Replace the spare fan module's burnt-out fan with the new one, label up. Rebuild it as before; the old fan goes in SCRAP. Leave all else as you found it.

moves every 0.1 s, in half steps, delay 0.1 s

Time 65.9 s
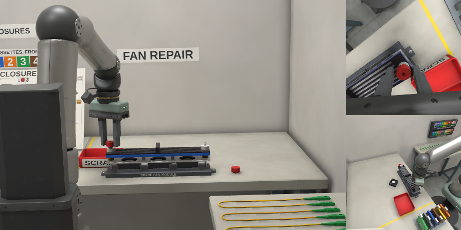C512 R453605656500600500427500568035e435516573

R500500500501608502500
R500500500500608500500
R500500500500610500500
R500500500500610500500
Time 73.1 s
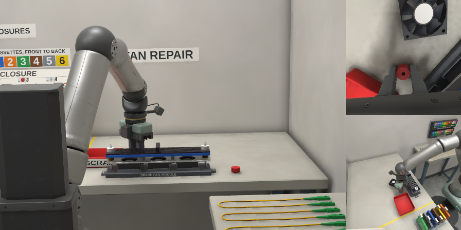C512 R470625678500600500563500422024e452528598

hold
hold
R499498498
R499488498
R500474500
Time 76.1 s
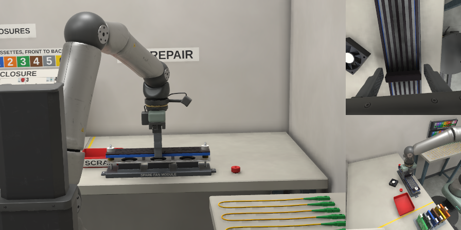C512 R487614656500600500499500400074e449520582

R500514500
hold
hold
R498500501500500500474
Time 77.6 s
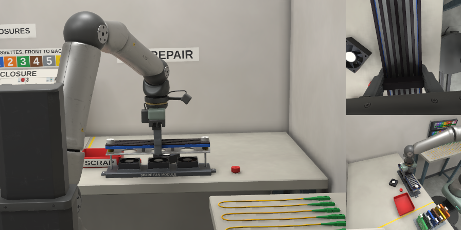C512 R487609656500600500499500400058e448519580

R510456502500502500500
R523464507500504500500
R542480509500508500500
R557494513500510500500
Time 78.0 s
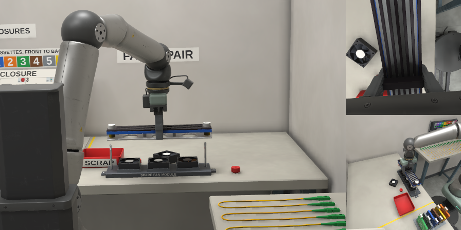C512 R491598657500600500497500400058e449519580

R575500518500514500500
R589500521500516500500
R597500523500518500500
R597500523500518500500
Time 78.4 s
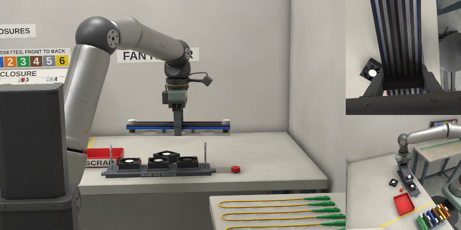C512 R505598660500600500487500401058e456523586

R597500523502518499500
R597498523502518499500
R594498522499518498500
R591500520499516498500
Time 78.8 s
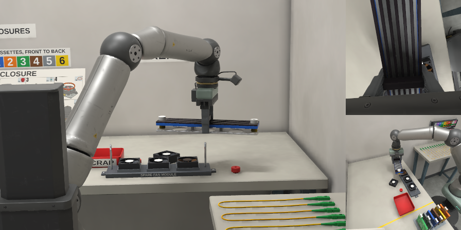C512 R529598666499600500472500404058e472538599

R579504518502514499500
R565512516502512499500
R543530511
R523550507500504500500
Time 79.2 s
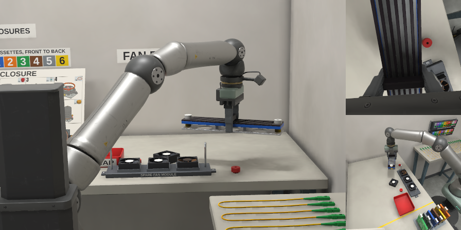C512 R545600670500600500463500407058e483551606

R510558502
R503556501
R497540499
R497524499
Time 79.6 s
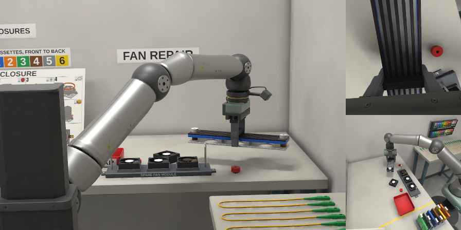C512 R547613671499600500461500408058e484552606

hold
R500500500
hold
hold
R500506500
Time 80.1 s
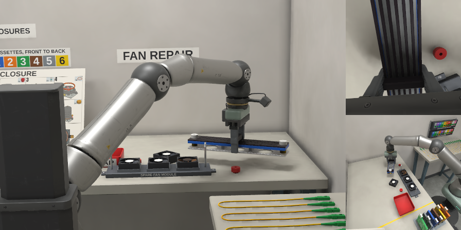C512 R547615671500600500461500408058e484552606

R500516500
R500530500
R500538500
R500536500
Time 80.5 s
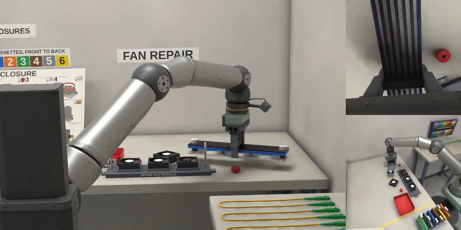C512 R547620671500600500461500408058e484553607

R500526500
R499518498
R500512500
R500504500
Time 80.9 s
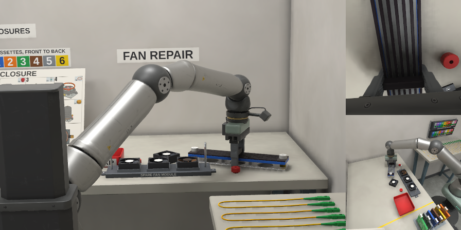C512 R547626671500600500461500408058e485553607

hold
hold
hold
R500500500500500500514
hold
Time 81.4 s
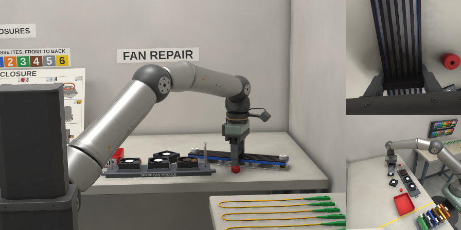C512 R547626671500600500461500408058e484553607

hold
hold
R500496500
R500484500
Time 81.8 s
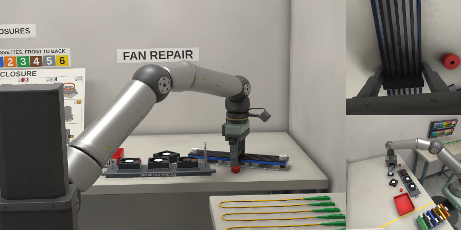C512 R547626671500600500461500408072e484553607

R500464500
R500440500
R497422497
R492414497500498500500
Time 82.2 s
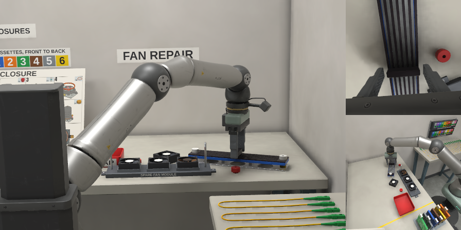C512 R547614671500600500461500408072e484551606

R473424490500492500504
R448446482500484500500
R426468473500478500500
R412488466498476501500
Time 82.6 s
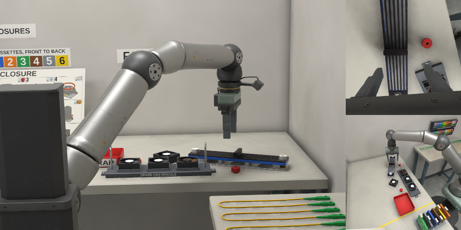C512 R537601667500600500472500404076e476540600

R405498462498474501500
R404498463500474500500
R414500467500476500500
R427500472500478500500
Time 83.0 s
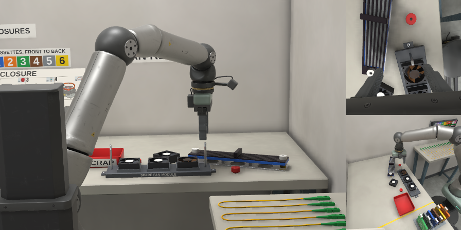C512 R517601659501600500490500400076e462526588

R447502481499484503500
R468504488499492503500
R487508495
R495504498500498500500
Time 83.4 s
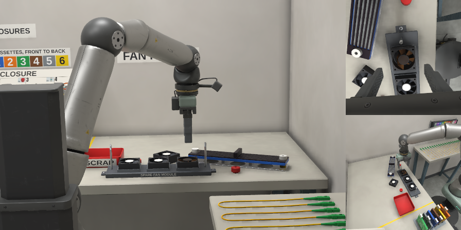C512 R508602656500600500498500400076e457523584

hold
hold
hold
R501510502
R501522502
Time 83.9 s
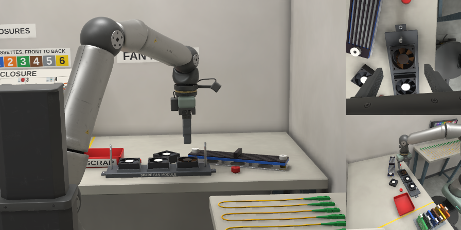C512 R508602656500600500499500400076e457523584

R500538500
R500550500
R500558500
R500558500
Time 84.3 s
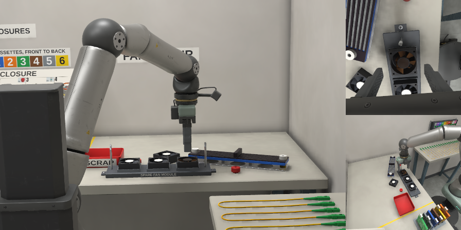C512 R508610656500600500499500400076e459524585

R500544500
R500526500
R500512500
hold
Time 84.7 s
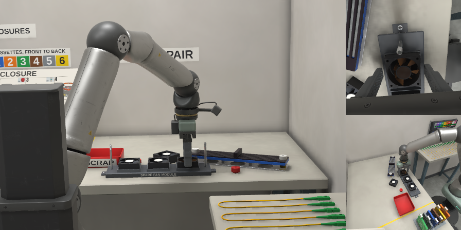C512 R508620656500600500499500400076e461526588

hold
R500500500500500500477
hold
hold
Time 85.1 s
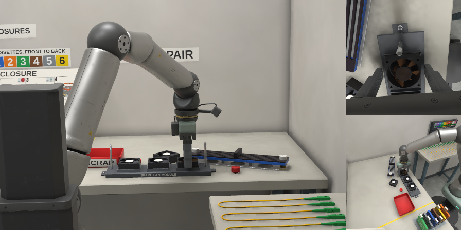C512 R508620656500600500499500400067e461526588

R500500500
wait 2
R500486500500500500490
R500470500
R500452500
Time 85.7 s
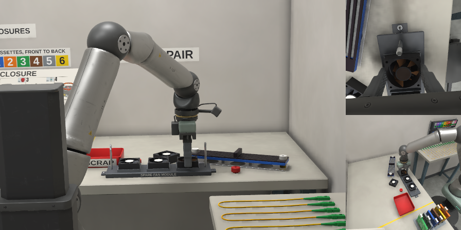C512 R508619656500600500499500400059e460526588

R498442501
R493442503
R482456508
R464476517
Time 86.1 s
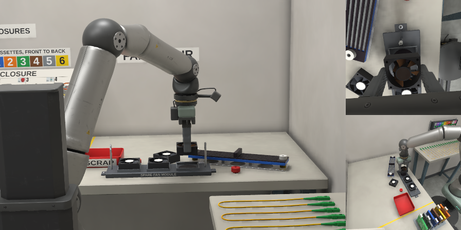C512 R508608656500600500499500400059e458524585

R445492528
R426500536
R414502542
R408500545
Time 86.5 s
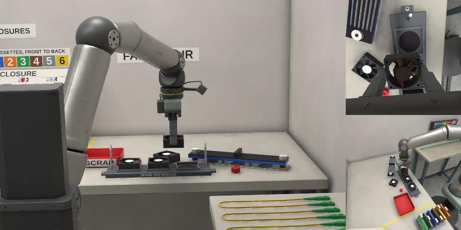C512 R494605663500600500499500400059e452522586

R406498546
R406498546
R406500546
R406502546
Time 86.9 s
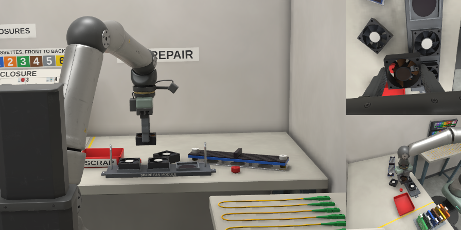C512 R476604672500600500499500400059e448522589

R406500546
R408500545
R415502540
R430506535
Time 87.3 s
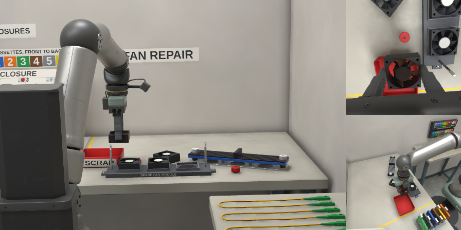C512 R453605683500600500499500400059e442525596

R446512527e478510524
R469520514
R487520506
R500514500
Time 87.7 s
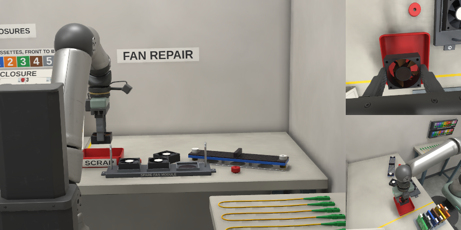C512 R443607687500600500499500400059e439527600

hold
hold
hold
R498508496
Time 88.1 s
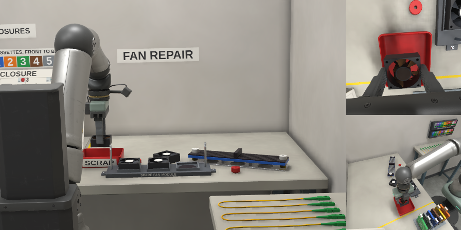C512 R443609687500600500499500400059e439527600

R499518494
R499534494
R499546494
R498544496
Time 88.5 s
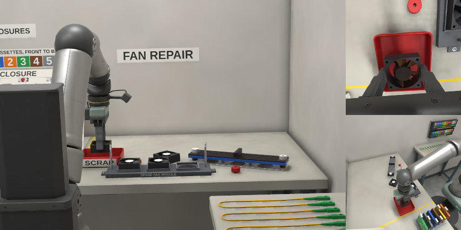C512 R442615686500600500499500400059e439527600

R499534498
R500524500
R500518500
hold
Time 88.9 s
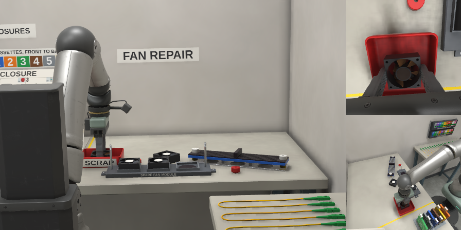C512 R442622686500600500499500400059e440528602

hold
hold
R500500500500500500510
R500500500500500500509
hold
